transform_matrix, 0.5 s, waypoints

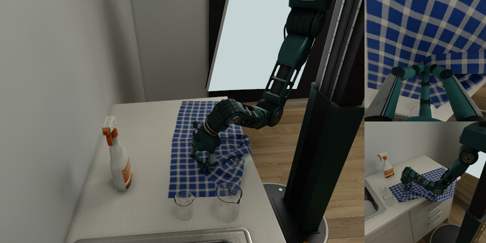R 460 233 22, 1 -1 -100, -98 20 -1, 0, tips 0 -12 152, 4 2 153, -6 3 150. Camera 548 929 688, -1 -83 -56, -100 5 -5
matrix: -0.204 -0.979 0.005 0.460 -0.979 0.204 -0.008 0.233 0.006 -0.007 -1.000 0.022; gripper: 0.000; thumb: 0.000 -0.012 0.152; index: 0.004 0.002 0.153; middle: -0.006 0.003 0.150

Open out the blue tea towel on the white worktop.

matrix: -0.204 -0.979 0.003 0.460 -0.979 0.204 -0.008 0.233 0.007 -0.005 -1.000 0.024; gripper: 0.092; thumb: 0.000 -0.055 0.153; index: 0.051 0.029 0.152; middle: -0.051 0.030 0.153
